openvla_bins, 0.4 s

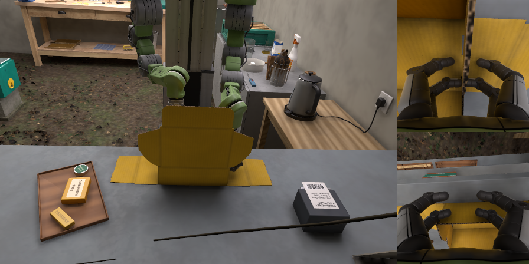R -94 39 1104, -5 93 36, 100 3 6, 46, tips 19 -31 131, 18 31 131, -18 31 130, -18 -31 130. L 96 141 1029, -7 88 47, 100 4 8, 38, tips 18 31 137, 18 -23 138, -18 -7 124, -18 9 126. Base. Camera 674, 6 -84 -54

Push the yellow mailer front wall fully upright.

129 132 116 128 128 128 95 128 128 128 128 128 128 128 128 129 128 128 128 128 128 128 128 128 128 46 128 128 128 128 128 128 128 128 128 128 128 128 128 128 128
